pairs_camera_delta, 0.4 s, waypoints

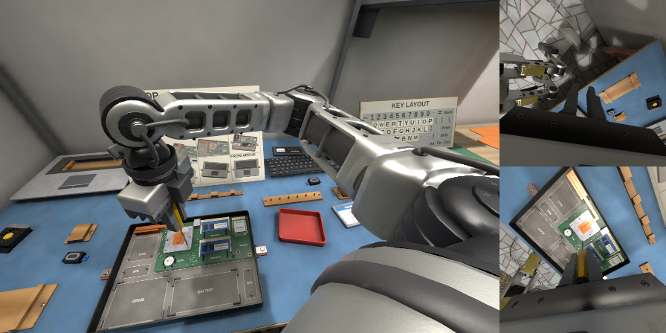R -140 102 350, 0 78 63, 25 -61 75, 16. L -381 224 86, 0 77 63, -75 -42 51, 16. Base. Head -39 39. Camera 424, 0 -78 -63

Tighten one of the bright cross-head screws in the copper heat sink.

R: rotation rx=+0.0 ry=-43.5 rz=-35.1 grip=-16 | L: position x=+0 y=+0 z=+0 | base forward=+0 left=+0 turn_left=+0.0 | head pan=+0.2 tilt=+0.0
